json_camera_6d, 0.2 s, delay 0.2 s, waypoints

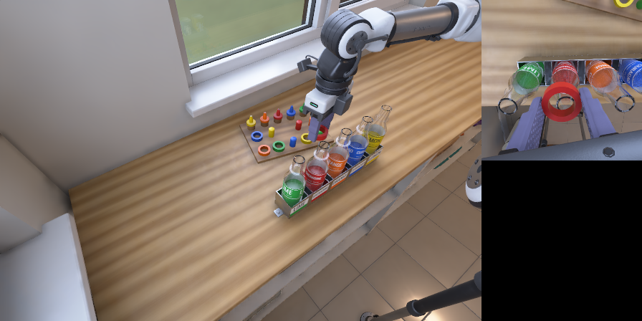R 190 -72 594, 4 65 76, 71 -55 44, 43. Base. Camera 661, -4 -65 -76
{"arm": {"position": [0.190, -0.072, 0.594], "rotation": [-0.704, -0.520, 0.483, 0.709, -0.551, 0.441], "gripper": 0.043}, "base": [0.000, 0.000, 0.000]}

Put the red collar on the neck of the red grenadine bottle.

{"arm": {"position": [0.195, -0.067, 0.592], "rotation": [-0.705, -0.519, 0.484, 0.708, -0.550, 0.442], "gripper": 0.033}, "base": [0.000, 0.000, 0.000]}
